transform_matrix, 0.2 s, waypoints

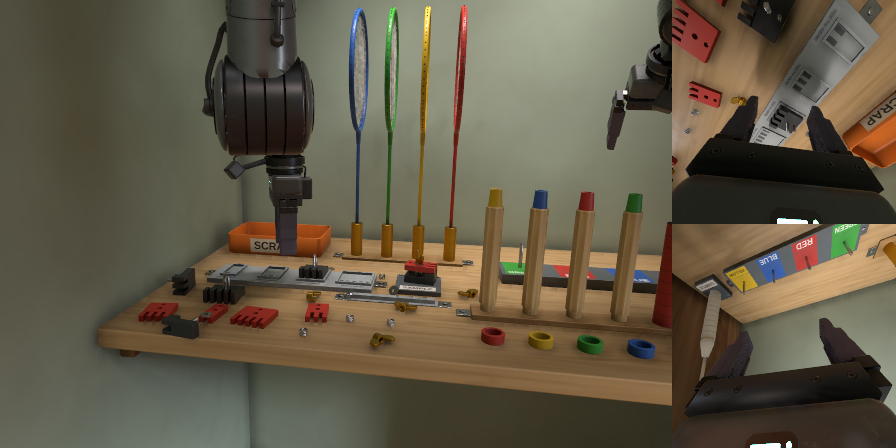R 460 -256 268, 57 -8 -82, 16 99 2, 94. L 403 330 82, 0 0 -100, 93 37 0, 70. Base. Camera -450 80 318, 96 18 -22, 19 -98 1
right matrix: -0.807 0.160 0.569 0.460 0.141 0.987 -0.077 -0.256 -0.574 0.018 -0.819 0.268; gripper: 0.094
left matrix: -0.373 0.928 0.003 0.403 0.928 0.373 -0.001 0.330 -0.002 0.002 -1.000 0.082; gripper: 0.070
base: 0.000 0.000 0.000

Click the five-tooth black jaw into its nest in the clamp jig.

right matrix: -0.807 0.160 0.569 0.460 0.141 0.987 -0.078 -0.256 -0.574 0.018 -0.819 0.268
left matrix: -0.694 0.720 0.002 0.396 0.720 0.694 0.000 0.339 -0.001 0.001 -1.000 0.081
